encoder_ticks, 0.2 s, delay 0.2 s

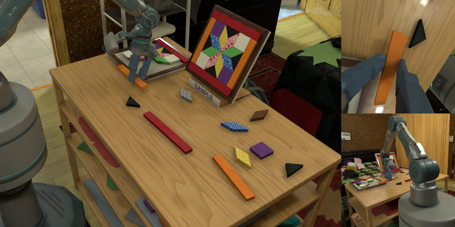R joints 25 40 94 -4 63 -101, 491 -235 61, -29 7 -96, -94 19 29, 28. Torso joints 79. Base. Camera -349 -1160 840, 60 52 -61, 66 -75 2
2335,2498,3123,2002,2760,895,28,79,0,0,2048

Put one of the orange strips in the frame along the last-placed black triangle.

2206,2535,2991,1954,2842,743,24,79,0,0,2048
